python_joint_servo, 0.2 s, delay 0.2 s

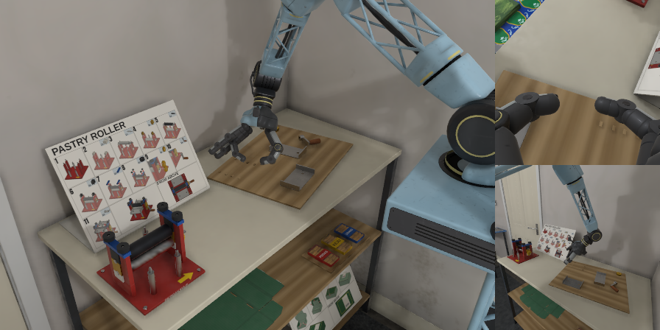R joints 4 53 -14 97 -133 -68 111, 675 2 949, -22 60 -76, 93 36 1, 44, tips 0 -35 158, 30 125 157, 0 32 160, -30 123 159. Torso joints 614. Camera -66 1014 1707, 51 -68 -52, -80 -60 -1
arm.servo_j([0.068, 0.924, -0.237, 1.685, -2.323, -1.187, 1.937])
arm.gripper.move(0.044)
arm.move_thumb(0.000, -0.035, 0.158)
arm.move_index(0.030, 0.125, 0.157)
arm.move_middle(0.000, 0.032, 0.160)
arm.move_ring(-0.030, 0.123, 0.159)
torso.move(0.614)

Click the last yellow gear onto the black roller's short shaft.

arm.servo_j([0.052, 0.946, -0.355, 1.553, -2.515, -1.104, 1.825])
arm.move_index(0.030, 0.126, 0.157)
arm.move_ring(-0.030, 0.126, 0.156)
